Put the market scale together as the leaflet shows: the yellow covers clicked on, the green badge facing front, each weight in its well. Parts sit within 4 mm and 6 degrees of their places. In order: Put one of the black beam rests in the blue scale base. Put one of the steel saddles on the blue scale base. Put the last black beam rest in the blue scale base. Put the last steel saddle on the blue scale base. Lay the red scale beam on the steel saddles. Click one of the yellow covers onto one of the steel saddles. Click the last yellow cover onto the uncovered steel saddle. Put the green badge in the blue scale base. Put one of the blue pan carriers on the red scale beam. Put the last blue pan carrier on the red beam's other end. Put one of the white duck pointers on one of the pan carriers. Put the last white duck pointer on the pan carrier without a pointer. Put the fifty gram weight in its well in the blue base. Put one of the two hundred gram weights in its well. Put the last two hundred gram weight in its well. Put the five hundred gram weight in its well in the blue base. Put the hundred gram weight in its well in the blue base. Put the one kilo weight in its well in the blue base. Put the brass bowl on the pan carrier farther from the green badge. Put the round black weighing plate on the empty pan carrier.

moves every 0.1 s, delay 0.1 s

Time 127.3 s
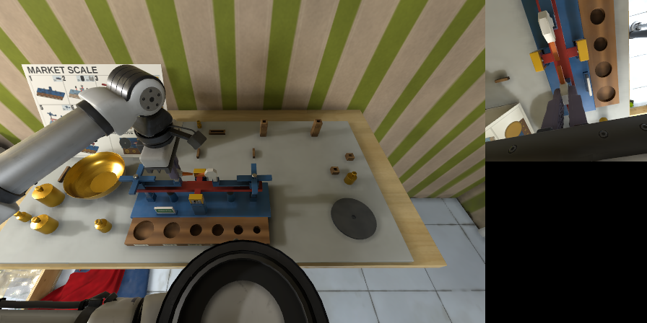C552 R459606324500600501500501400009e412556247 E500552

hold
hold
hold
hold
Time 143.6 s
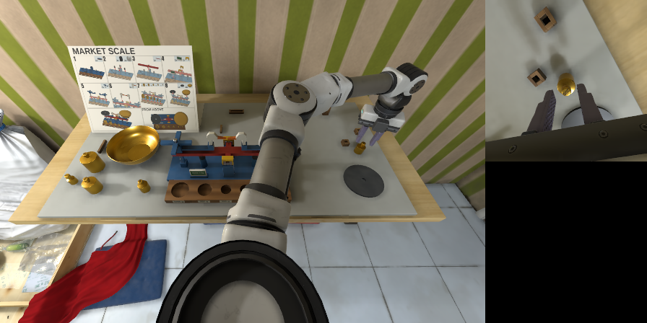C552 R606634374500600500593500463033e524567337 E500552

hold
hold
R500500500500500500467
hold
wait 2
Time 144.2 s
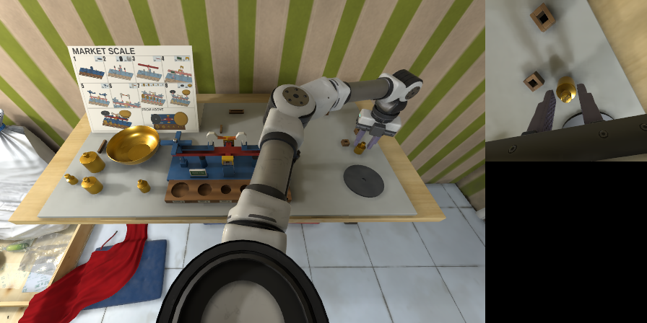C552 R606636374500600500593500463033e524568337 E500552

hold
hold
hold
hold
R499488499
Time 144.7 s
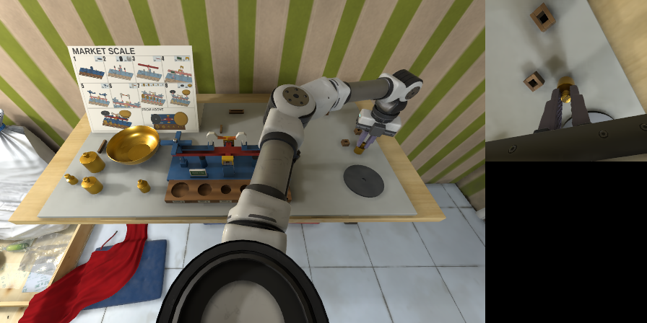C552 R606636374499600500593500463014e524568337 E500552

R496477498
R488467493
R477466487
R464469480
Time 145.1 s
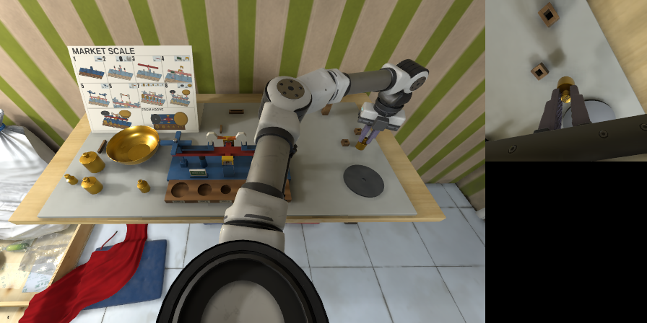C552 R602625372500600500593500463014e517561338 E500552

R453475475
R446482470
R442488468
R441493467
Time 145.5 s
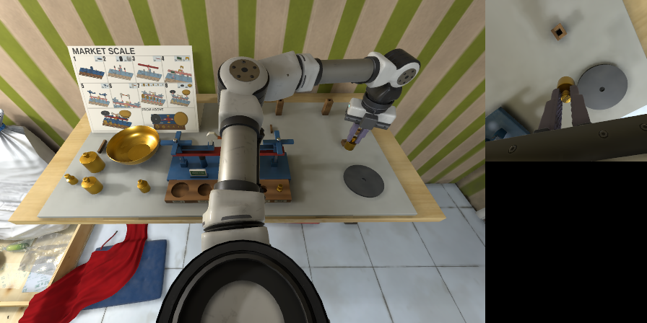C552 R582617361500600501593500463014e493553338 E500552

R440495467
R441497467e439493483
R441499467e440498480
R441500467e441498475
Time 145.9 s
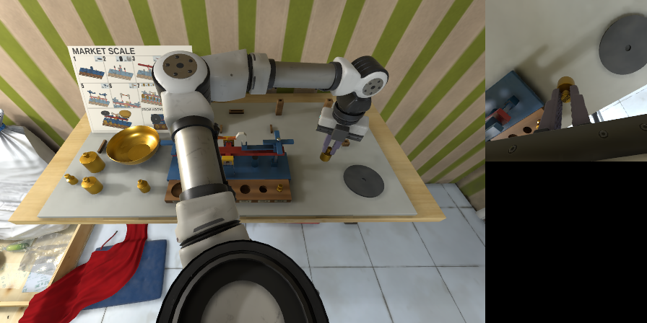C552 R558616348501600500593500463014e469550331 E500552

R440500467
R440499467
R441499467
R441500467
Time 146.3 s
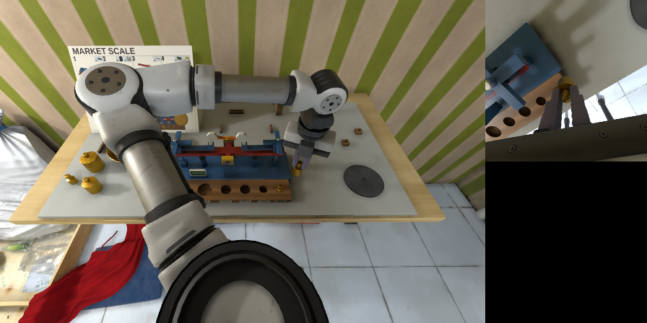C552 R534615335501600500593499463014e445549317 E500552

R441501468
R442501472
R445502478
R455504490
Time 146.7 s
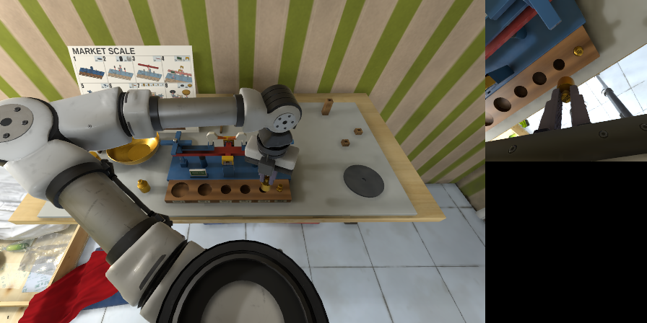C552 R512616324501600500593499463014e425551295 E500552

R468507503
R483512519
R494518528e503513512
R499523524e505515516
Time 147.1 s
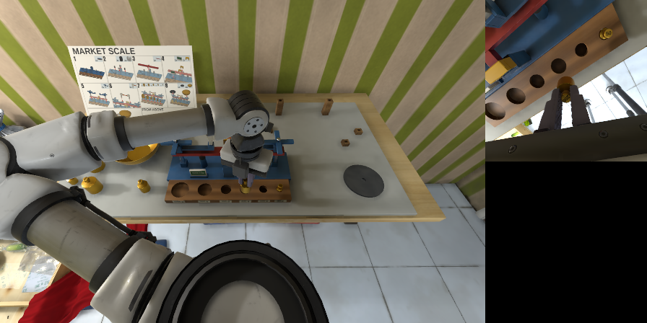C552 R503621329501600499593499463014e421556290 E500552

R500524513
R500516504
hold
hold
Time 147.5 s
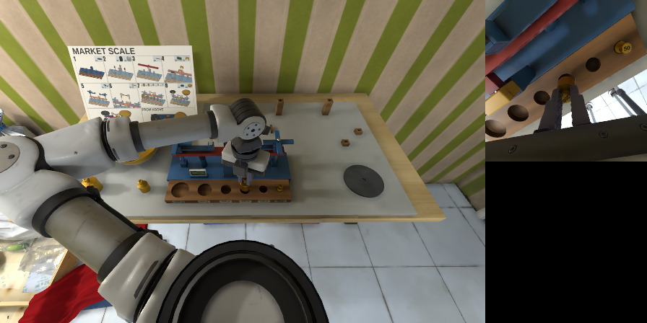C552 R503628332501600500593499463014e422559292 E500552

hold
R500503499
R500506499
R500506500
R500503500
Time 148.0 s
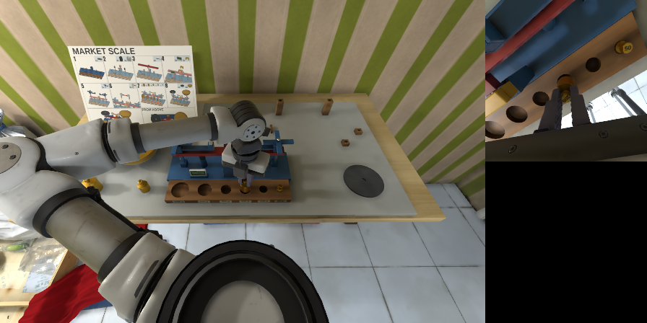C552 R503629332501600500593499463014e422560292 E500552

R500503500
R500504500
R500507500
R500509500
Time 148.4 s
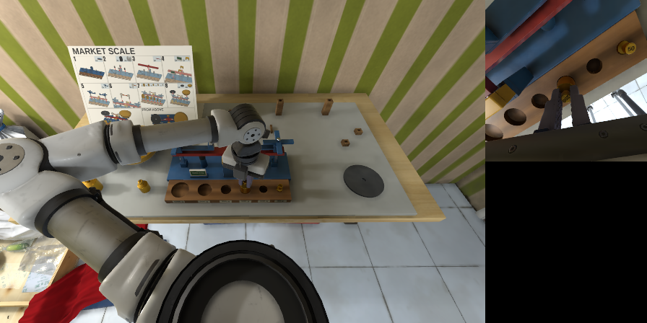C552 R503631332501600500593499463014e422561293 E500552

R500507500
hold
hold
R500501500500500500513
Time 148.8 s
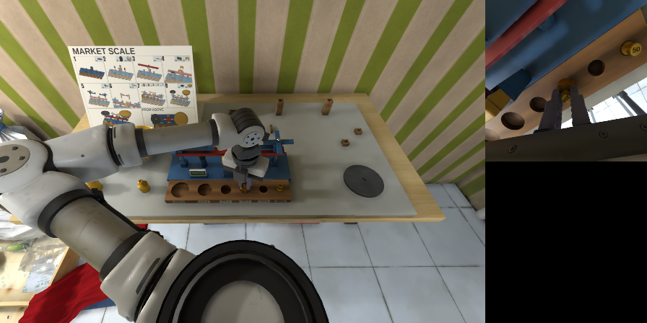C552 R503633332501600500593499463014e422562293 E500552

hold
hold
hold
hold
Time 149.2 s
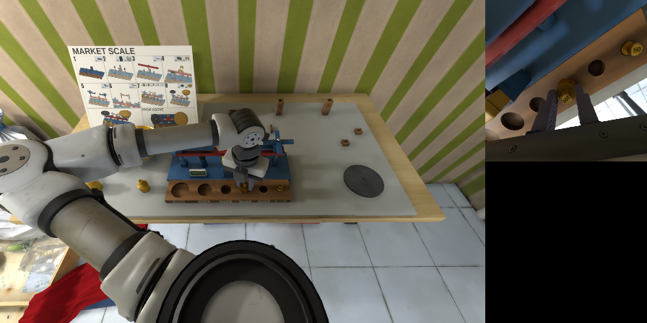C552 R503633332501600500593499463027e422562293 E500552

hold
R500489500
R498479500500500500506
R486475500500499500500
R471479501500497500500
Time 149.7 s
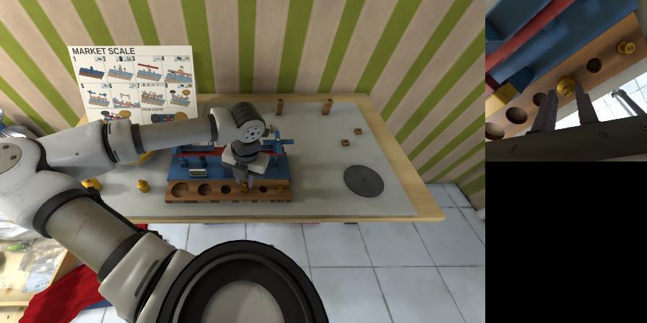C552 R501627332501600500593499463029e421559290 E500552

R453485502500494500500
R440492502500492500500
R432497502500490500500
R430501502500489500500
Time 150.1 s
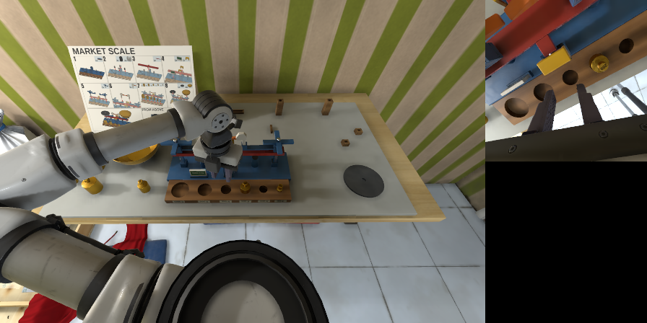C552 R479623333501600500596499473033e414558270 E500552

R430502502500488501500e491508452
R430503502499488501500
R430502503499488501500
R431502503500488500500
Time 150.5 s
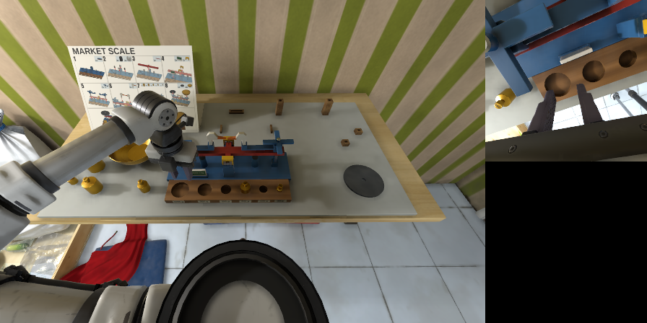C552 R451624334501600500599499489033e411561253 E500552

R434502502500490500500
R440503502500493501500
R454505502500496501500
R470507501
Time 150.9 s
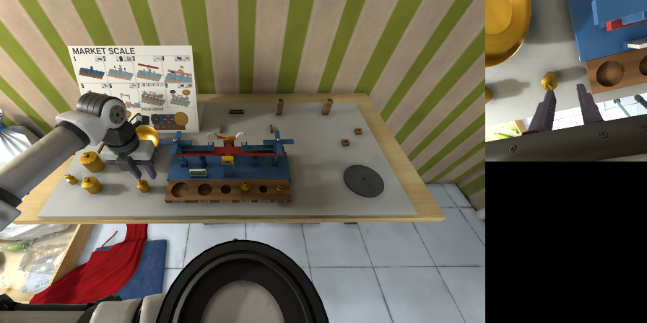C552 R427625335501600500600499500033e411563246 E500552

R486506501500499501500
hold
hold
hold
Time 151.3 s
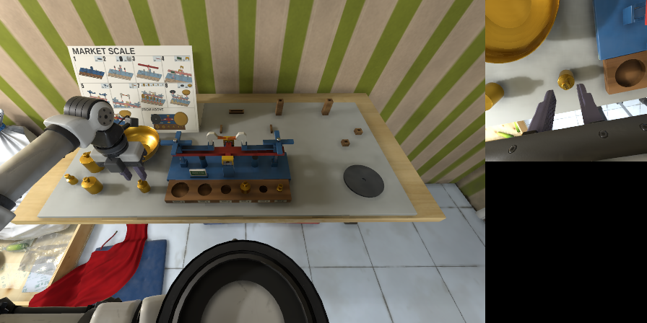C552 R424627335500600500600500501033e411563246 E500552

R500500500
R500504500
R500513501
R500520501
R500522500
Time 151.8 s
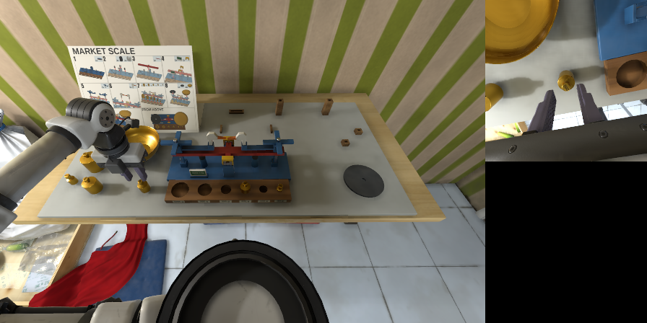C552 R424630335500600500600500501033e411566246 E500552

R500516500
hold
hold
R500500500
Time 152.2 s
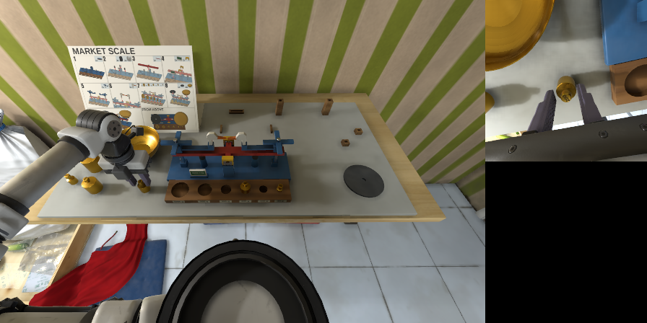C552 R424635335500600500600500501033e410567246 E500552

R500500500500500500467
hold
hold
hold
hold
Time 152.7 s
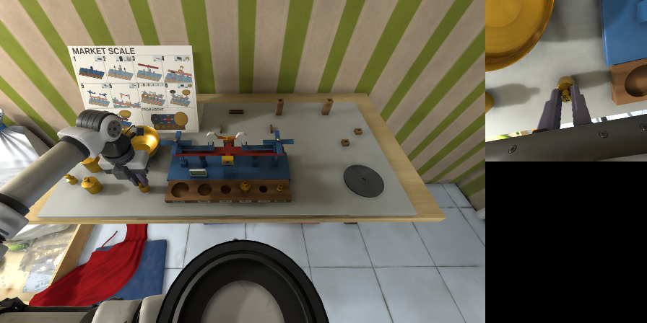C552 R424635335500600500600500501014e410567246 E500552

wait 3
R502489500
R507478499
R522471499
R540473498500501500500e501488505
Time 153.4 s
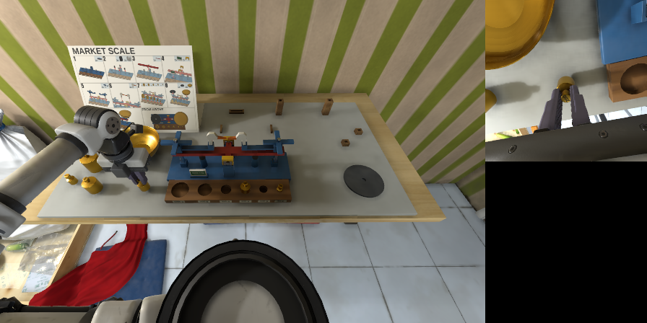C552 R426630335500600500600500501014e411564246 E500552

R556481498500505500500
R564489497500511500500
R568496496500521499500
R569499497500531499500
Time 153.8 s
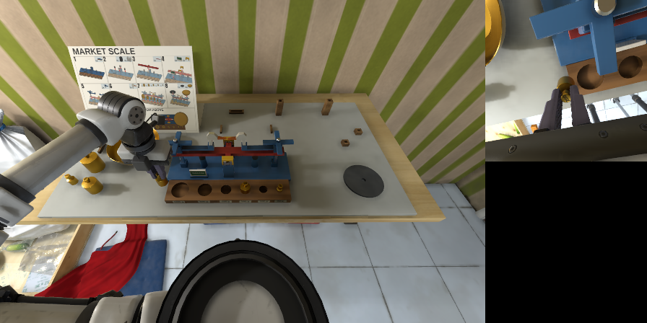C552 R448623334500600500600500491014e411561253 E500552

R569501497500538499500
R568502497500539500500
R562502497500533500500
R553503498500524500500
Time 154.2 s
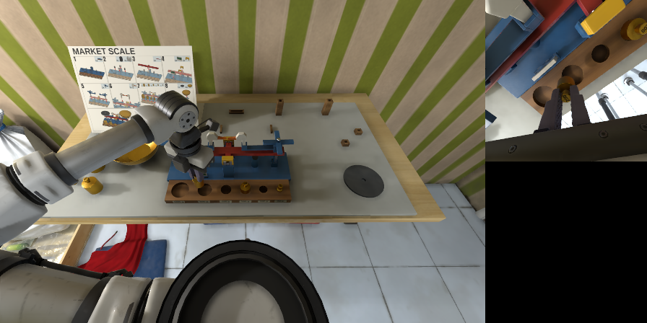C552 R475624333500600500583500444014e413561269 E500552

R535507499500514499500
R519511499500506499500
R507509500
hold
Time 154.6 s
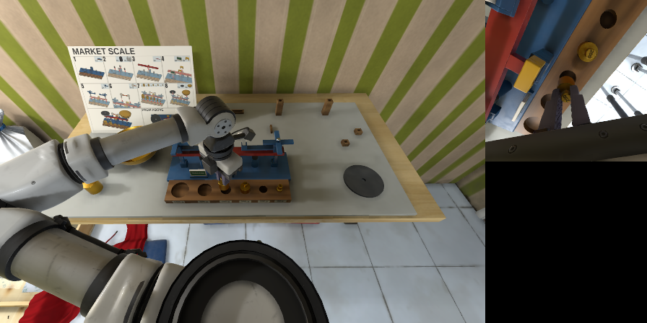C552 R488627332500600500572500430014e415562278 E500552

R500500500500500500500
hold
hold
hold
R500503500
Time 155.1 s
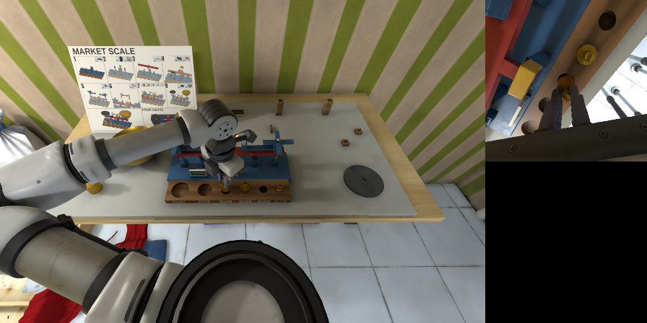C552 R488628332501600500572500430014e415562278 E500552

R500506500
R500506500
R500504500
R500503500e500506501
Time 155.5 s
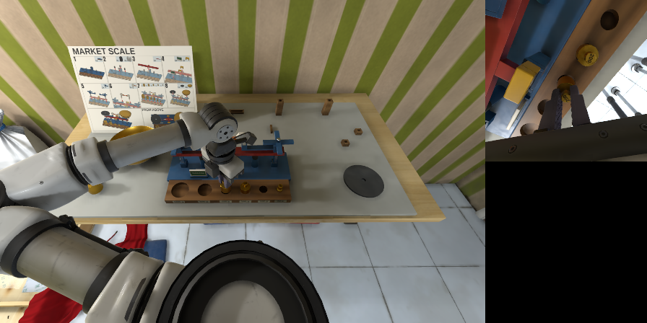C552 R488630332501600500572500430014e415563278 E500552

R500504500
R500507500
R500509500
R500507500
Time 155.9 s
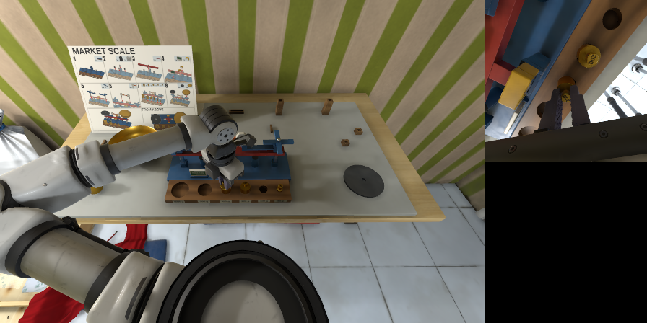C552 R488633332501600500572500430014e415566279 E500552

hold
hold
R500501500500500500513
hold
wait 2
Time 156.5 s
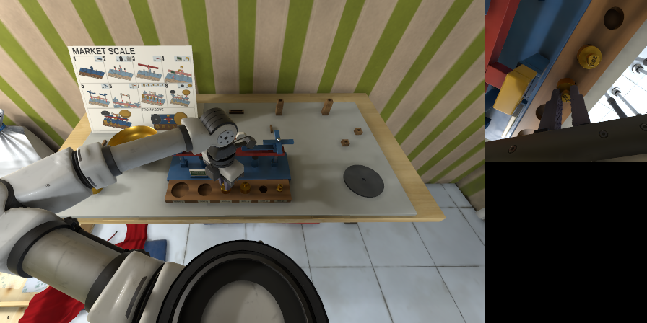C552 R488633332501600500572500430022e415566279 E500552

hold
hold
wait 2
R500490500
R497480500500499500533
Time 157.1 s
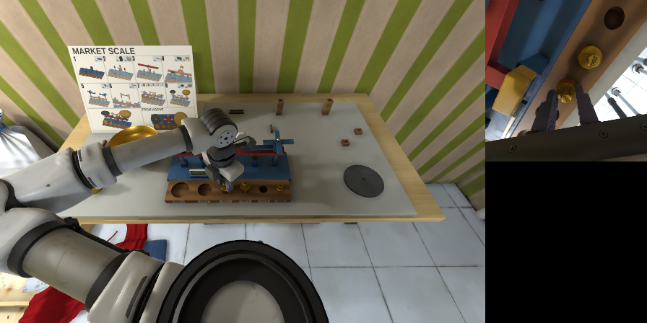C552 R488633332501600500572499430027e415565279 E500552

R486475500500497500500
R472477501499494500500
R454483502499489500500
R442490502500485500500
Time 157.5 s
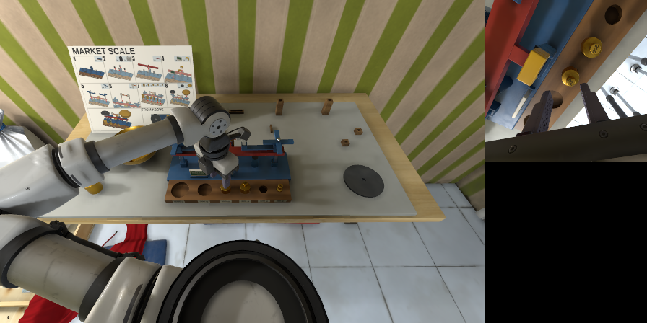C552 R481624332501600499575499434056e413561269 E500552

R434496501500480500500
R432498502500477500500
R432500502500474500500
R432500502500473501500
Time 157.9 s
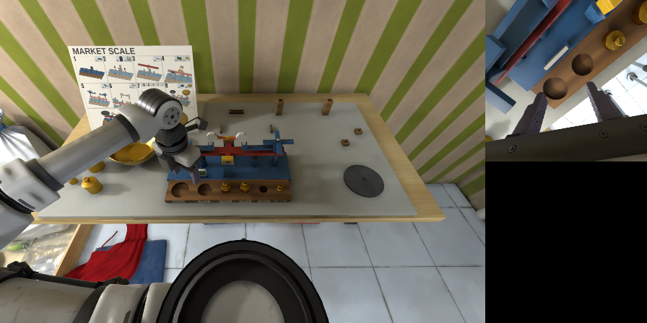C552 R451622333501600500593499463060e411561252 E500552

R432500502500472501500
R432500502500472501500e500504484
R432500502500473500500
R432500503500474501500
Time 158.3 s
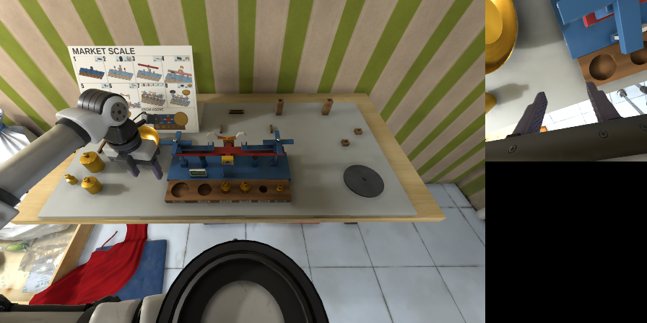C552 R427622334501600500600499496060e411563244 E500552

R432500503500476501500
R433500503500478501500
R437500502500482501500
R443501502500486501500
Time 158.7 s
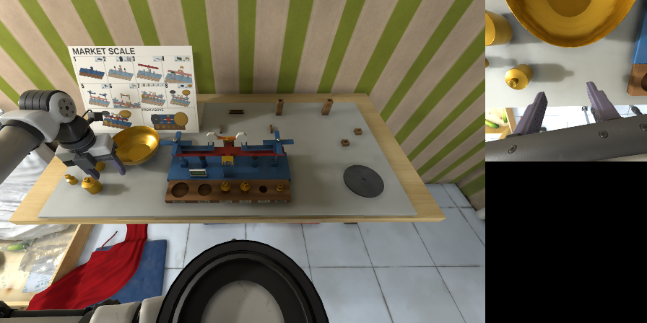C552 R400622335501600500596499528060e411563246 E500552

R457503502500491501500
R472506502500495501500
R487505502
hold
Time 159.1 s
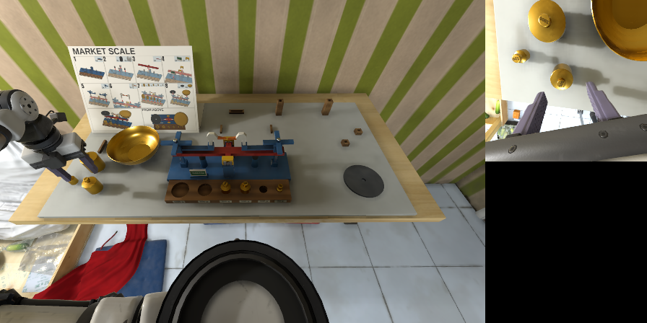C552 R384624335501600499592500540060e411564249 E500552

hold
hold
R500509501
R500519501
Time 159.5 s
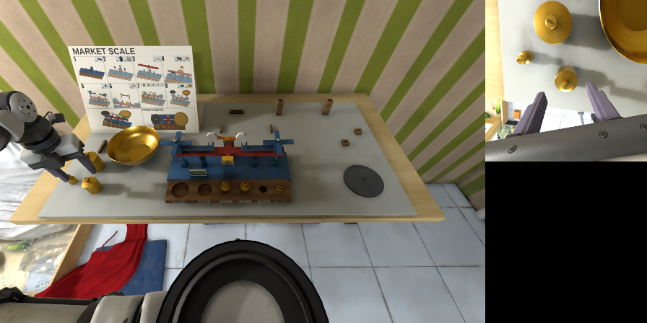C552 R384624336500600499592500540060e411565249 E500552

R500525501
R500524501
R501523500
R501521500
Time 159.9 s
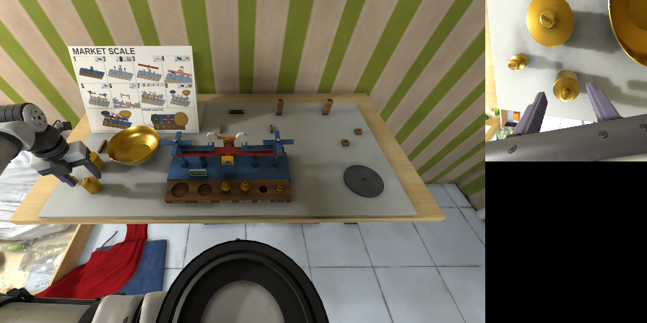C552 R384634336500600499592500539060e410570250 E500552

R500513500
hold
hold
R500500500500500500460
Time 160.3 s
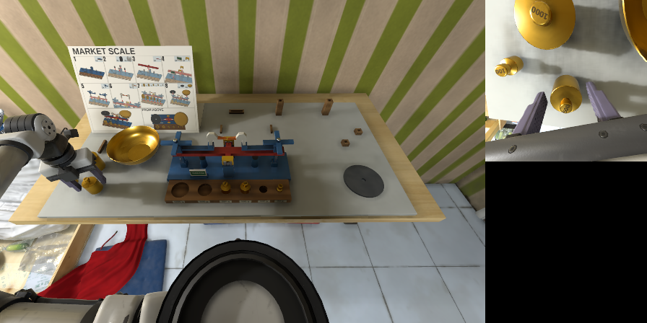C552 R384638336500600499592500539060e410571250 E500552

R500500500500500500460
R500500500500500500460
R500500500500500500460
R500500500500500500490
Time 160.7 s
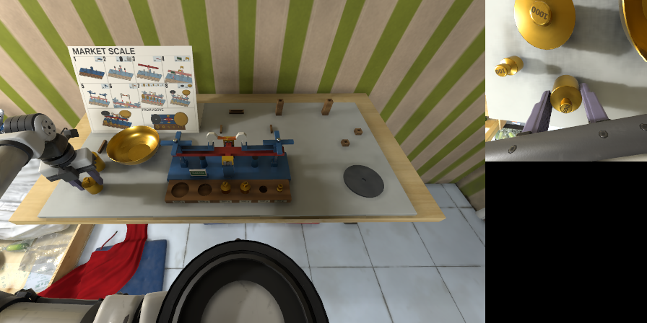C552 R384638336500600499592500539041e410571250 E500552

R500500500500500500490
R500500500500500500490
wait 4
R502488500
R507475499
R520466496500498500500
R537467491500496500500
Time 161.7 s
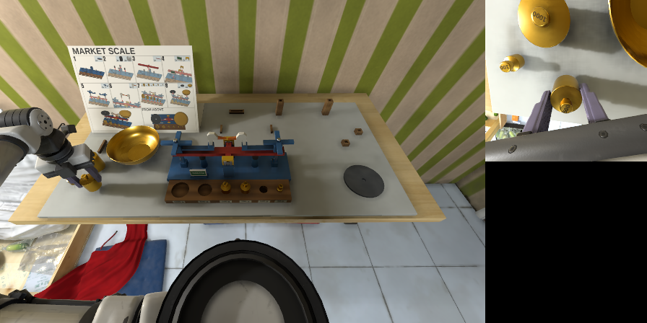C552 R389629335500600499591500541041e410567248 E500552

R553473488500495500500
R563481487500494500500e503490478
R568489486500492499500e503493481
R570494485500491499500
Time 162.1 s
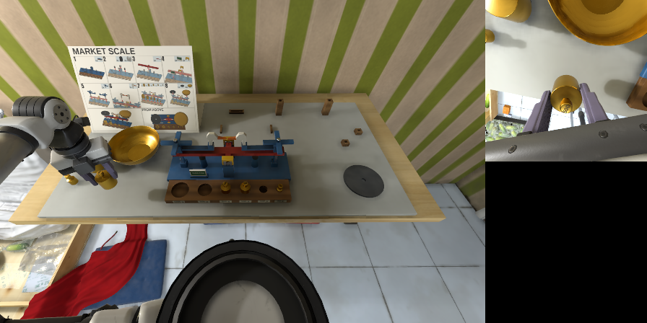C552 R410623330500600500588500548041e412562240 E500552

R571496485500490499500
R571498485500490499500
R570498485500490500500
R571499485500490500500
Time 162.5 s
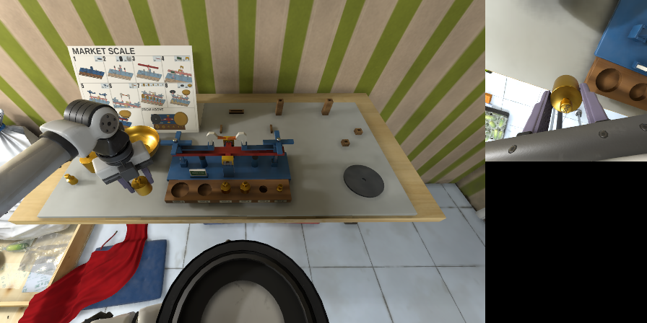C552 R438622324500600500581500559041e413557237 E500552

R571499488500491499500e499493517
R569499492500492499500
R558499501500493499500
R545500511500495500500
